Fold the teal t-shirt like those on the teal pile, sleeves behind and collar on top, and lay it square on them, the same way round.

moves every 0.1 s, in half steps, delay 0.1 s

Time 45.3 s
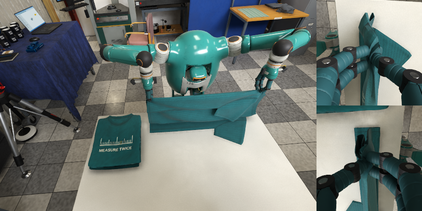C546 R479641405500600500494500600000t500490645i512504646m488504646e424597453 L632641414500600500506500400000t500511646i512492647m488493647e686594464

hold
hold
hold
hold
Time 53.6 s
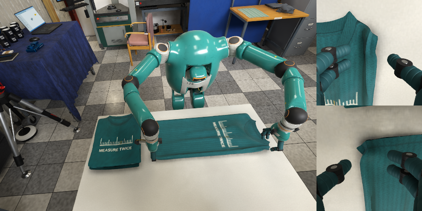C546 R483684348499600504494496600050t500466645i512533647m488533647e454624415 L636684357500600504507504400051t500535645i512467646m488466647e659619424

R514424559 L482424551496500500500
R515420561496500498500 L480420553496500502500
R512438547 L485438541498500502500
R506470523 L492472519500500500500
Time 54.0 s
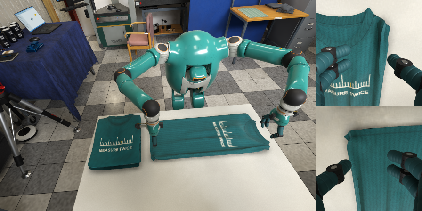C546 R486666361500600499494501600050t500466645i512533647m488533647e443614423 L632666368500600500506500400051t500535645i512467646m488466647e669607433

hold
L500502498
hold
E500509
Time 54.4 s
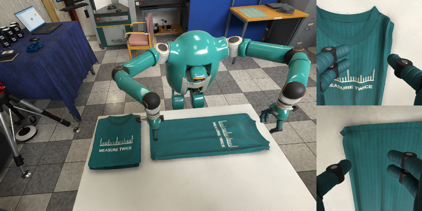C546 R486664363500600500494500600050t500466645i512533647m488533647e443614423 L631664369500600500507500400051t500535645i512467646m488466647e669607433

E500531
E500560
E500580
E500579
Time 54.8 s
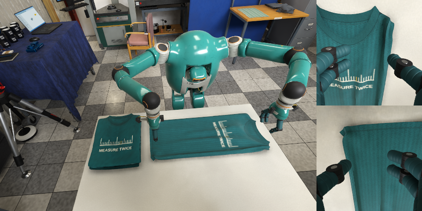C546 R486664363500600500494500600050t500466645i512533647m488533647e443614423 L631664370500600500507500400051t500535645i512467646m488466647e669607433

E500557
hold
hold
hold
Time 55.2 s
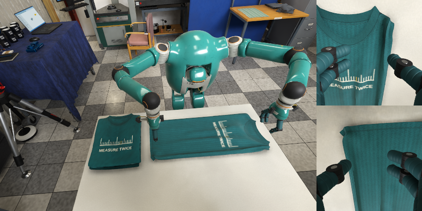C546 R486664363500600500494500600050t500466645i512533647m488533647e443614423 L631664370500600500507500400051t500535645i512467646m488466647e669607433

hold
hold
hold
Re500492500
Re500478502
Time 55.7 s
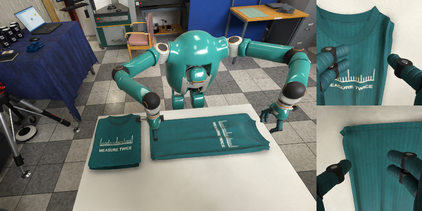C546 R486664363500600500494500600050t500466645i512533647m488533647e443614423 L631664370500600500507500400051t500535645i512467646m488466647e669607433

Re500466504
Re502462504
Re504462502
Re504462504
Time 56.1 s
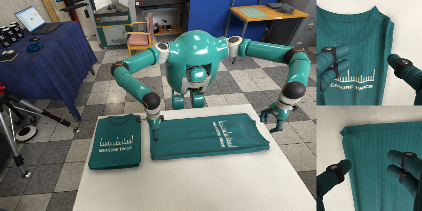C546 R486664363500600500494500600050t500466645i512533647m488533647e443608423 L631664370500600500507500400051t500535645i512467646m488466647e669607433

Re506466502
Re508464503
Re510462503
Re512460503
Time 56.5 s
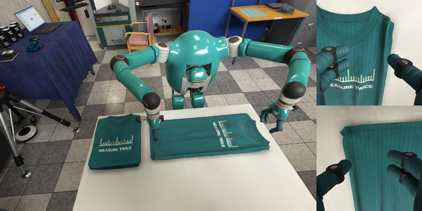C546 R486664363500600500494500600050t500466645i512533647m488533647e445598424 L631664370500600500507500400051t500535645i512467646m488466647e669607433

Re512464503
Re512470501
R504502502t500495500i500505500m500505500e512472501 L498502500500502500500t500504500i500496500m500496500
R513504509500508500500e510478501 L486502497500508500500
